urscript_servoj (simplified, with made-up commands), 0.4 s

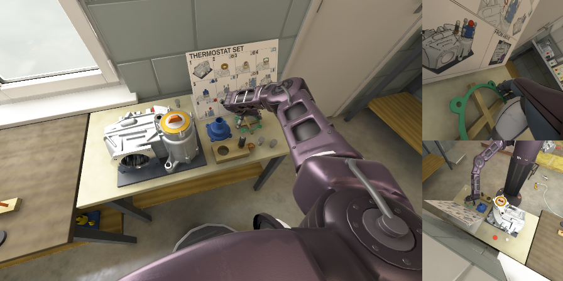R joints 76 32 -126 53 66 -67 113, 544 -368 724, -16 -7 -98, 28 -96 2, 81, tips 12 -20 98, 18 97 100, 3 97 101, -10 94 100, -24 89 85. Torso joints 639. Base. Head -20 57. Camera 118 -27 1347, 52 -19 -84, -34 -94 0
servoj([1.3235, 0.5519, -2.1962, 0.9312, 1.1605, -1.1704, 1.9638])
rq_move(0)
set_thumb([0.012, -0.020, 0.098])
set_index([0.018, 0.097, 0.100])
set_middle([0.003, 0.097, 0.101])
set_ring([-0.010, 0.094, 0.100])
set_little([-0.024, 0.089, 0.085])
set_torso([0.639])
set_base([0.000, 0.000, 0.0000])
set_head([-0.3511, 0.9872])

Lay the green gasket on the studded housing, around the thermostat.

servoj([1.3763, 0.5907, -2.1911, 1.0148, 1.1506, -1.2130, 1.9741])
set_thumb([0.010, -0.014, 0.100])
set_index([0.017, 0.089, 0.103])
set_middle([0.004, 0.092, 0.102])
set_ring([-0.010, 0.093, 0.100])
